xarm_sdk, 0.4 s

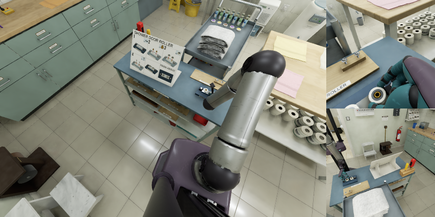R 599 28 831, 61 32 -72, 47 -88 0, 16, tips 16 25 125, 15 69 126, 6 43 67, -10 42 60, -22 40 55. Base. Camera 0 178 1580, 41 17 -90, 39 -92 0
arm.set_servo_cartesian([599.0, 27.7, 830.9, 179.9, -44.0, 27.9])
arm.set_gripper_position(140)
arm.move_thumb(15.9, 25.4, 124.8)
arm.move_index(14.9, 69.0, 126.3)
arm.move_middle(6.1, 43.5, 67.3)
arm.move_ring(-9.7, 41.8, 60.3)
arm.move_little(-21.8, 39.9, 54.7)
base.move(0.0, 0.0, 0.0)

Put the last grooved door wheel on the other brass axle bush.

arm.set_servo_cartesian([599.2, 27.9, 830.1, 180.0, -43.9, 27.8])
arm.set_gripper_position(250)
arm.move_thumb(15.8, 17.2, 123.7)
arm.move_index(15.1, 76.4, 125.1)
arm.move_middle(6.1, 42.6, 71.5)
arm.move_ring(-9.7, 39.8, 63.3)
arm.move_little(-21.8, 39.9, 56.7)
